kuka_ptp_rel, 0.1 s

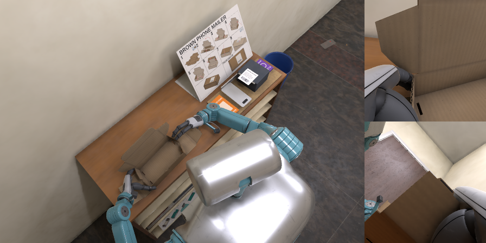R joints 21 28 -24 75 143 -76 -105, 424 -102 97, 7 95 -31, 2 31 95, 57, tips 16 8 126, 21 76 127, 4 85 125. L joints 5 31 -15 113 63 -52 35, 415 112 37, -14 -81 -56, -99 8 14, 96, tips 12 19 119, 20 -112 120, 6 -111 124. Torso joints 333. Base. Camera -9 198 1223, 38 -29 -88, -69 -72 -6

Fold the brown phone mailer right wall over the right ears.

R: PTP_REL {A1 -0.02, A2 -0.06, A3 0.01, A4 -0.23, A5 -0.03, A6 -0.17, A7 -0.15}
R: GRIP(42.8)
R: SET_thumb({thumb_x -0.8, thumb_y -11.3, thumb_z 0.7})
R: SET_index({index_x 0.0, index_y 5.0, index_z -0.5})
L: GRIP(95.9)
